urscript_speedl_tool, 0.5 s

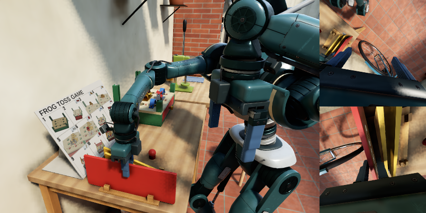R -98 455 514, 1 100 0, 28 -1 96, 22. L 137 209 334, 0 100 -1, 24 -1 -97, 110. Base. Camera 563, 0 40 91, 100 -1 0

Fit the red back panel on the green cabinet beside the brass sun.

speedl(in_tool([0.000, 0.000, 0.000, 0.00, 0.00, 0.00]), a=5) # right
rq_move(255) # right
speedl(in_tool([0.000, 0.000, 0.000, 0.00, 0.00, 0.00]), a=5) # left
rq_move(0) # left
set_base([0.000, 0.000, 0.000])
